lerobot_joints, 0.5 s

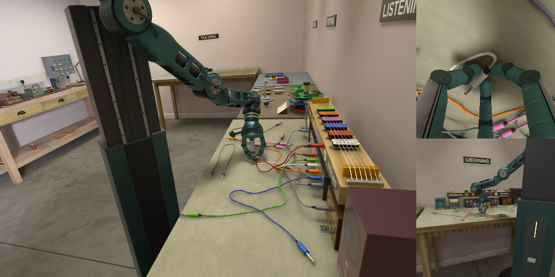R joints -95 41 32 -25 -107 -34, 91 437 16, 5 1 -100, -65 76 -3, 19, tips 0 -17 153, 15 9 152, -16 9 153. Torso joints 811. Base. Camera 763 -252 505, -77 52 -38, 59 80 -10
{"j1.pos": -95.4, "j2.pos": 41.2, "j3.pos": 32.2, "j4.pos": -25.4, "j5.pos": -106.8, "j6.pos": -34.5, "grip.pos": 13, "thumb_x.pos": 0.0, "thumb_y.pos": -16.9, "thumb_z.pos": 152.9, "index_x.pos": 15.3, "index_y.pos": 8.9, "index_z.pos": 152.1, "middle_x.pos": -15.7, "middle_y.pos": 9.1, "middle_z.pos": 152.5, "t1.pos": 811.3, "forward.pos": 0.0, "left.pos": 0.0, "turn_left.pos": 0.0}

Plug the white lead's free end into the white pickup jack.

{"j1.pos": -95.3, "j2.pos": 41.5, "j3.pos": 31.1, "j4.pos": -25.6, "j5.pos": -106.2, "j6.pos": -34.3, "grip.pos": 0, "thumb_x.pos": 0.0, "thumb_y.pos": 0.8, "thumb_z.pos": 144.8, "index_x.pos": -4.0, "index_y.pos": -2.2, "index_z.pos": 141.6, "middle_x.pos": 4.3, "middle_y.pos": -2.5, "middle_z.pos": 141.5, "t1.pos": 811.0, "forward.pos": 0.0, "left.pos": 0.0, "turn_left.pos": 0.0}
